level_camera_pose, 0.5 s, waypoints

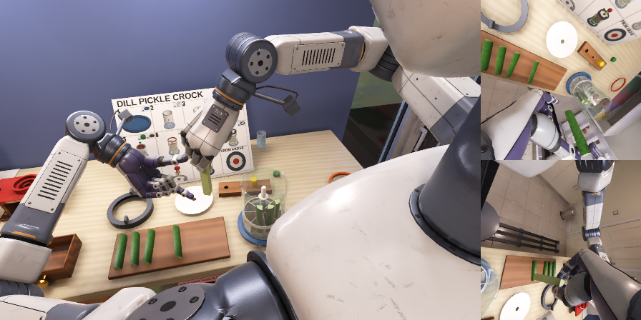R -79 341 415, -30 90 33, -46 17 -87, 5, tips 15 32 124, 15 62 126, 6 43 69, -10 41 61, -22 40 55. L -129 394 422, 98 5 -20, 4 -100 -4, 73, tips 16 13 123, 15 -105 124, 6 -45 65, -10 -42 58, -22 -41 52. Base. Camera 621, -1 63 78, 100 2 0
R480585354470590533454517413005t500500500i500500500m500500500r500500500l500500500 L468599355598505480504400496073t500500500i500500500m500500500r500500500l500500500 B500500500

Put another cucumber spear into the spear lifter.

R499577360500589546408518466000t500504499i500495499 L460613354576554465536419454072t500499501m500501508r500501506l500501506
